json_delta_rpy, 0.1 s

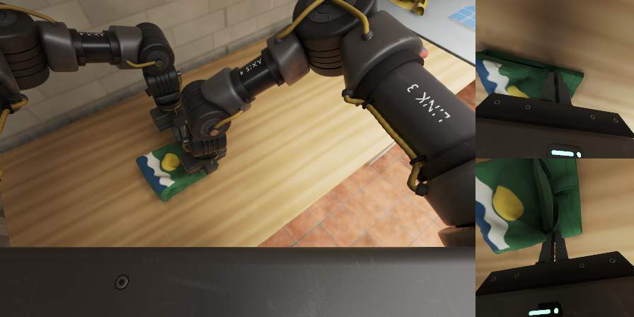R 419 104 36, 15 18 -97, 58 -81 -6, 4. L 532 183 36, -12 -1 -99, 57 -82 -6, 5. Base. Head 0 60. Camera 117 0 621, 50 0 -87, 0 -100 0

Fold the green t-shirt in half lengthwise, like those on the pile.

{"right": {"position": {"x": 0.9, "y": -1.3, "z": -0.3}, "rotation": {"roll": -0.3, "pitch": -0.3, "yaw": 0.0}}, "left": {"position": {"x": 0.8, "y": -1.5, "z": -0.2}, "rotation": {"roll": -0.1, "pitch": 0.1, "yaw": 0.0}}}
